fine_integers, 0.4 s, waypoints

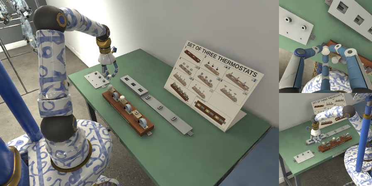R 357 365 957, 1 0 -100, 16 -99 0, 19, tips 0 -17 147, 16 10 146, -15 9 147. Base. Camera 124 -490 1559, 34 68 -65, 89 -46 -2
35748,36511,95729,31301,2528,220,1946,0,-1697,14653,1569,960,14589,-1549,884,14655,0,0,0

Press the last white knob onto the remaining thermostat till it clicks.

36935,21327,97761,31029,2077,335,461,0,-1001,14371,818,562,14227,-748,335,14277,-2,-13,0
